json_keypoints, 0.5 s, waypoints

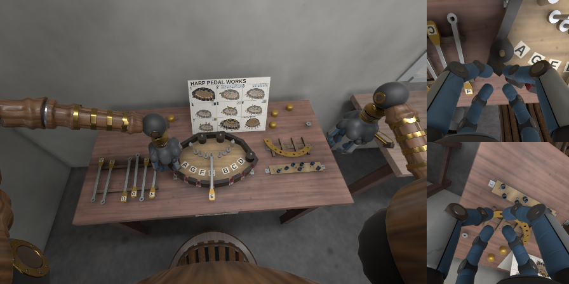R 493 -574 222, 0 0 -100, 31 95 0, 28, tips 0 -24 179, 24 0 179, 0 24 179, -24 0 179. L 504 158 128, -2 0 -100, 66 -76 -1, 32, tips 0 25 179, 26 0 179, 0 -26 179, -25 0 178. Base. Head -4 58. Camera 105 -8 935, 52 -4 -85, -8 -100 0
{"right": {"points": [493.2, -573.7, 341.8, 486.0, -597.2, 221.9, 500.8, -551.1, 221.8], "thumb": [0.0, -24.0, 178.7], "index": [24.0, -0.2, 178.5], "middle": [0.0, 24.0, 178.5], "ring": [-24.0, -0.2, 178.5]}, "left": {"points": [506.2, 158.3, 247.8, 521.2, 138.3, 127.6, 487.4, 177.2, 128.0], "thumb": [0.0, 25.5, 178.8], "index": [25.7, 0.2, 178.9], "middle": [0.2, -25.7, 178.5], "ring": [-25.1, 0.5, 178.2]}, "base": [0.0, 0.0, 0.000], "head": [-0.077, 1.013]}

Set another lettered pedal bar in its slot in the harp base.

{"right": {"points": [493.1, -573.0, 342.2, 485.8, -596.9, 222.3, 500.8, -550.3, 222.1], "thumb": [0.0, -23.9, 178.7], "index": [24.4, -0.4, 178.9], "middle": [0.0, 24.6, 179.0], "ring": [-24.4, -0.4, 178.9]}, "left": {"points": [518.5, 248.8, 198.1, 535.6, 229.6, 78.1, 501.1, 268.1, 78.1], "index": [25.2, -0.5, 178.3], "middle": [0.8, -25.0, 178.4], "ring": [-25.1, 0.3, 178.2]}}
